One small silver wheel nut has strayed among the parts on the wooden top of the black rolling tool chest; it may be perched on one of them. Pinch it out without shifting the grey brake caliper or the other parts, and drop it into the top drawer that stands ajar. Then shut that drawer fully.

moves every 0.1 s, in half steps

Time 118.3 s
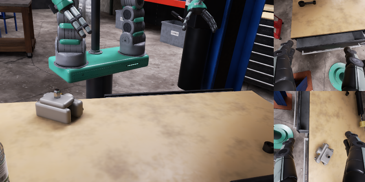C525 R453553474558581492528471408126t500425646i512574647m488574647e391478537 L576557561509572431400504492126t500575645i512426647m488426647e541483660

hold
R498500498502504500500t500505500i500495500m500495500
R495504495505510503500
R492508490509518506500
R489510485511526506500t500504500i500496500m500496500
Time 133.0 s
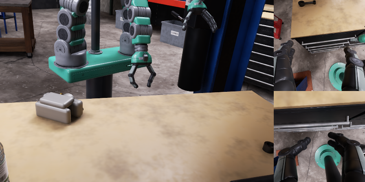C525 R511615518509593466403500475046t500468645i512531647m488531647e488509585 L576557561509572431400504492126t500575645i512426647m488426647e541483660

R495448524t500494500i500506500m500506500
R497464516
R496484507
R500494502502500500500
R500500500
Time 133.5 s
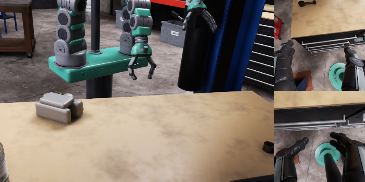C525 R511608521509594466403500475055t500463645i512535647m488535646e484507592 L576557561509572431400504492126t500575645i512426647m488426647e541483660

hold
hold
hold
hold
hold
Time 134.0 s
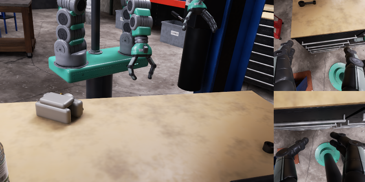C525 R510608521509594467403500475055t500463645i512536647m488536646e484507592 L576557561509572431400504492126t500575645i512426647m488426647e541483660

hold
hold
hold
hold
hold
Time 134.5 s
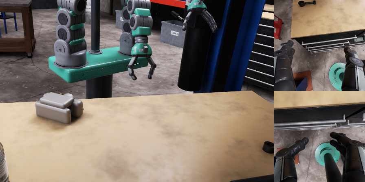C525 R510608521509594467403500475055t500463645i512536647m488536646e484507592 L576557561509572431400504492126t500575645i512426647m488426647e541483660

done
